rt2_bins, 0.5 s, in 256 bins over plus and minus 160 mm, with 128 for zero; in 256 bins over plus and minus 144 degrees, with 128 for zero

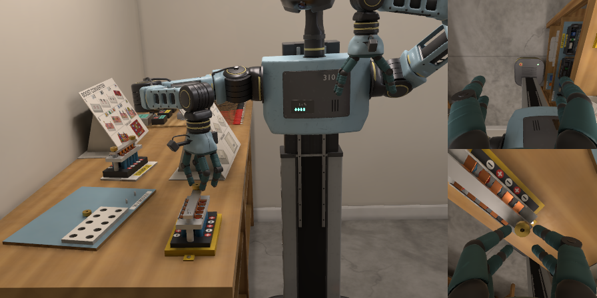R 388 -316 974, 0 0 -100, -73 -69 0, 32, tips 18 -24 131, 19 24 131, -19 24 131, -19 -24 131. L 308 101 1187, 0 0 -100, 0 -100 0, 112, tips 19 66 131, 19 -66 131, -19 -66 131, -19 66 131. Base. Camera 1532 -133 1390, -96 -10 -28, -9 99 -5

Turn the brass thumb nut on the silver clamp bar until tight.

0 129 112 128 128 128 185 182 128 128 128 128 128 128 128 128 128 128 128 128 128 128 128 128 128 128 0 128 128 128 128 128 128 128 128 128 128 128 128 128 128 128
